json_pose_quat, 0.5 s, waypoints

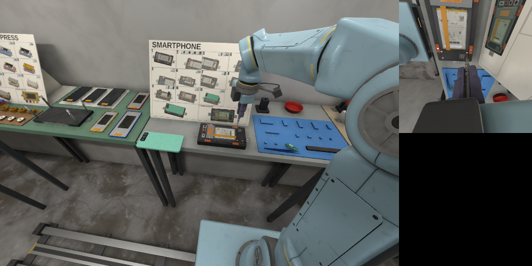R 445 111 105, 0 0 -100, 96 26 0, 7. Base. Head 8 46. Camera 20 196 427, 69 10 -72, 14 -99 0
{"arm": {"position": [0.445, 0.111, 0.105], "rotation": [0.000, -0.607, -0.795, 0.001], "gripper": 0.007}, "base": [0.000, 0.000, 0.000], "head": [0.141, 0.802]}

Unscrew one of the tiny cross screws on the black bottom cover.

{"arm": {"position": [0.445, 0.113, 0.102], "rotation": [0.001, -0.825, -0.565, 0.000], "gripper": 0.000}}
